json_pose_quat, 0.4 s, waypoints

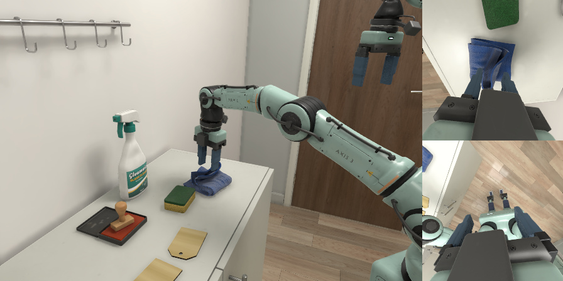R 296 27 375, 0 0 -100, 0 -100 0, 94. L 536 397 80, 4 2 -100, 88 47 5, 44. Camera -277 728 500, 86 -36 -36, -38 -93 2
{"right": {"position": [0.296, 0.027, 0.375], "rotation": [0.001, -1.000, 0.000, -0.001], "gripper": 0.094}, "left": {"position": [0.536, 0.397, 0.080], "rotation": [0.013, 0.515, 0.857, 0.021], "gripper": 0.044}}

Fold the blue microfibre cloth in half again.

{"left": {"position": [0.531, 0.401, 0.111], "rotation": [0.010, 0.649, 0.761, 0.024], "gripper": 0.055}}
